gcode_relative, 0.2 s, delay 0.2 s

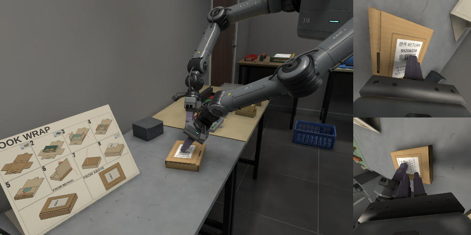R 517 -184 921, 26 51 -82, -37 -73 -57, 13. L 559 -107 854, 50 -21 -84, 77 -32 54, 0. Base. Camera 771 813 1392, -18 -91 -38, -98 21 -2

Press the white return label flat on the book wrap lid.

T1 G91 G1 X-4.1 Y-7.6 Z16.0
T2 G91 G1 X0.0 Y0.2 Z5.9 A0.0 B0.0 C0.0 S0.3
